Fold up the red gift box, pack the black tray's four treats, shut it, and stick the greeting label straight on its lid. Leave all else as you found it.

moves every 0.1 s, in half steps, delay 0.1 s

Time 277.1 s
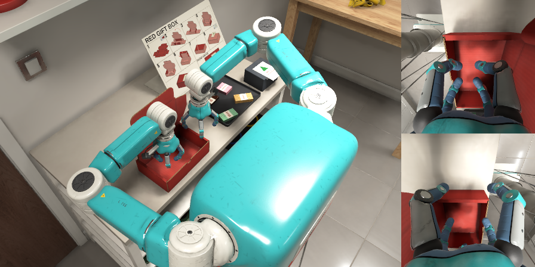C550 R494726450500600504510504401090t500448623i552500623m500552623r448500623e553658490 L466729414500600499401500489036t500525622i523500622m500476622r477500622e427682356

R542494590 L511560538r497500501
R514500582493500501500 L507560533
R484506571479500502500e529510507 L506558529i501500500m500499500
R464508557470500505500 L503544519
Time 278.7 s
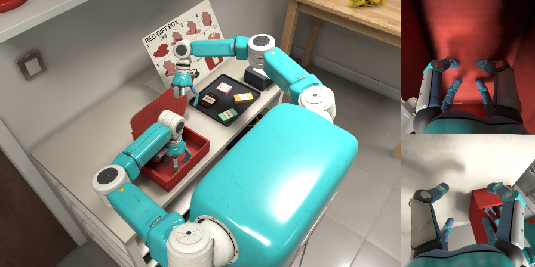C550 R475731482493588453512455412090t500448623i552500623m500552623r448500623e549674490 L470751428499600500401499489044t500529623i529500623m500472623r472500623e436693364

R524498472 Li500500501
R518498466
R513500463m500505500
R505498462m500508500
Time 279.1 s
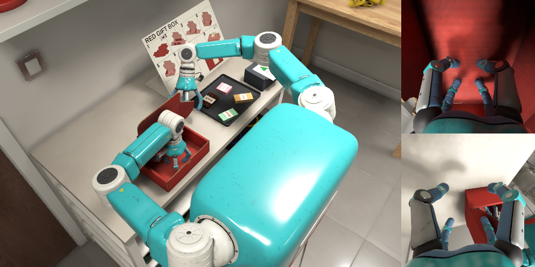C550 R479731477492588454512455412085t500448623i552500623m500547623r448500623e555674492 L470751428499600500401499489044t500529623i529500623m500472623r472500623e436693364

R495498463m500509500
R487498466m500511500 Lr498500501
R481498469m500512500e484496493
R478498474m500513499e478496492
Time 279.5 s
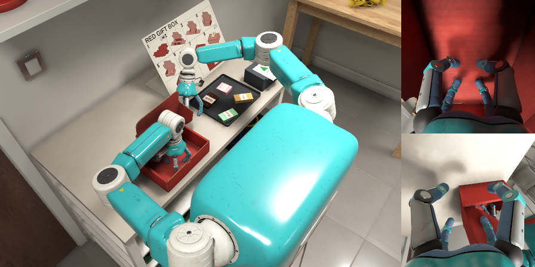C550 R479732469492588454512455412084t500448623i552500623m500546623r448500623e555674492 L470751428499600500401499489044t500529623i529500623m500472623r472500623e436693364

R480498483m500511499e481500493 Lm500499502
R498498501
R521496519
R542496522512502498500m500503500
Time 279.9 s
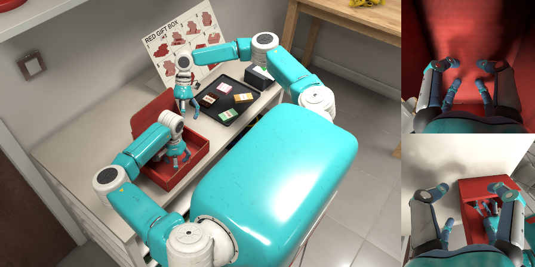C550 R477731466492588454513455412094t500448623i552500623m500556623r448500623e552673491 L470751428500600500401500489044t500529623i529500623m500472623r472500623e436692364

R551492520520502496500m500501500
R555490519525500495500m500499500
R552490519523500496500m500497500e542464509 Lm500498502
R532492513514500498500m500495500 Li501500501m500498501
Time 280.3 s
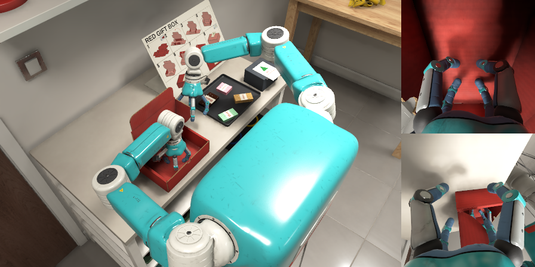C550 R487730471494594465511466407096t500448623i552500623m500558623r448500623e562669494 L470751428500600500401500489044t500529623i529500623m500472623r472500623e436693364

Rm500495500 Lr497500501
R501500502
hold
R504496505t500495500i505500500m500504500r495500500 L502510496t500504499i505500501m500493501r493500501
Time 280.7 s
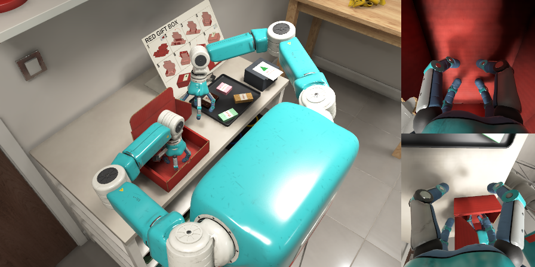C550 R491730472495596471511472405091t500448623i552500623m500553623r448500623e565665495 L470751428500600500401500489044t500529623i529500623m500472623r472500623e437692364

R525488523t500487500i513500500m500513500r487500500 L503482495t500514500i516500501m500483501r483500501
R549478542500502500500t500482500i520500500m500520500r480500500 L505448490t500523499i528500500m500471499r471500499e489482499
R559472547502512499500 L508420491t500524500i527500499m500472499r472500499e487470500
R555474540503522495500t500493500 L510416487i516500499m500484499r484500499
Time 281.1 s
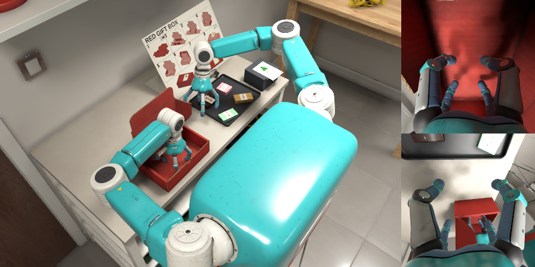C550 R496728477494596471510472405115t500436624i564500624m500564623r436500624e571664496 L470746427500600500401500489070t500541623i542500624m500458624r458500624e435690364

R540480532503530495500t500496500 L504416483t500507500i506500499m500495499r495500499
R528488524503534495500t500498500e530480498 L495426475
R523490517503534495500 L476452450m500501500r501500500
R520490514505534493500 L456478420
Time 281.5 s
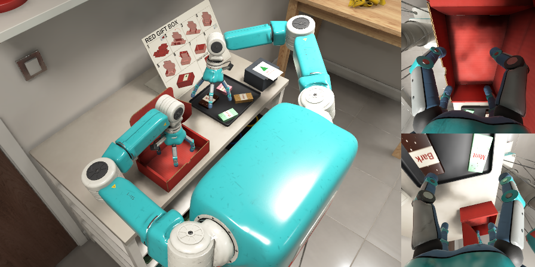C550 R506724485492596475489474404126t500427623i573500623m500573623r427500623e581660496 L471729424500600500401500489100t500557623i557500623m500443623r443500623e432682363

R519492513505534493500 L447494406
R519492513505534493500 L447494406
R520492514503534495500 L447494409
R520492514503534495500 L445494410498504501500
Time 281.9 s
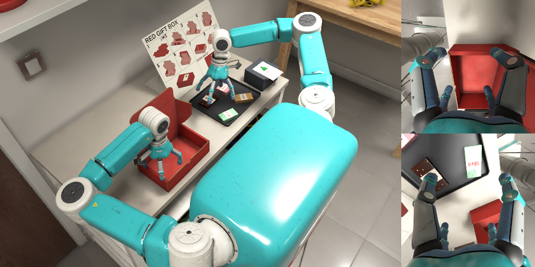C550 R510722489491598480463479410126t500427623i573500623m500573623r427500623e586658495 L460726405500600501401500489100t500557623i557500623m500443623r443500623e420681345

R519492513503534495500 L446492417501514507500
R519490513505534493500 L448492429502524512500
R519490513505534493500 L456490445503530513500
R520492514503534495500 L464490460504532515500
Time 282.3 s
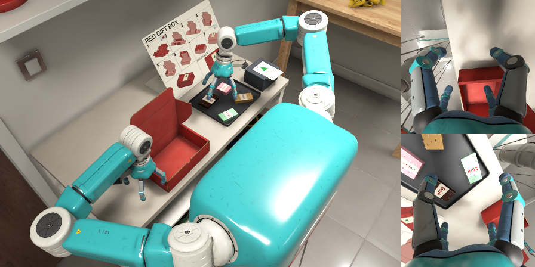C550 R514721492491599486440483422126t500427623i573500623m500573623r427500623e590656495 L447725387495600502400495499100t500557623i557500623m500443623r443500623e414679324

R520492514503534495500 L468492472504534517500
R520492514503534495500 L471492475504534517500
R519492513505534493500e509486495 L471492475506532516500
R519492513505534493500 L472490476506532516500
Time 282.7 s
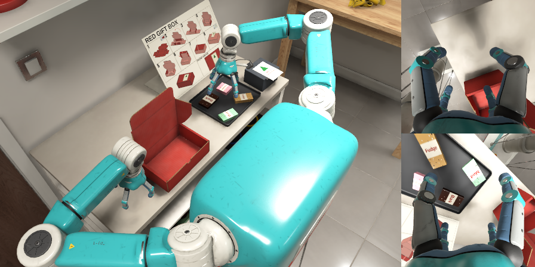C550 R518719496492599491421488440126t500427623i573500623m500573623r427500623e593654494 L439723380484598508405482524100t500557623i557500623m500443623r443500623e413676313

R519490513503534495500 L472488476503534516500
R520490514503534495500 L473484478503534516500
R519492516505534493500 L475470479506532516500
R517492514505534493500 L476454481504530515500
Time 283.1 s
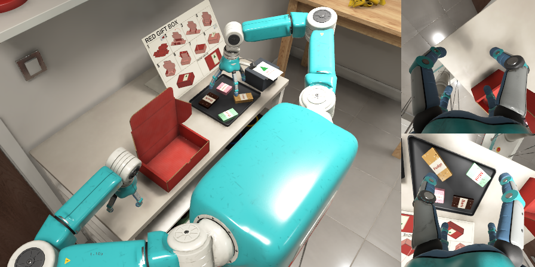C550 R522718498494600495409493460126t500427623i573500623m500573623r427500623e596652493 L433722376476596515415472544100t500557623i557500623m500443623r443500623e413672302

R519490513503534495500 L488430492503522510500
R519492513503532495500 L501408504502512506500
R512496508502520496500 L506398510
L509404511
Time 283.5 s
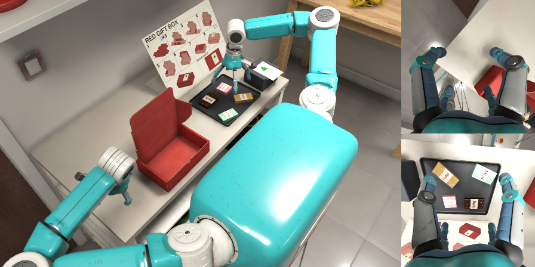C550 R526717502499600499401499487126t500427623i573500623m500573623r427500623e597651492 L430707374470593524428462558100t500557623i557500623m500443623r443500623e414664296

R500496500 L508440506
L504478502
hold
hold
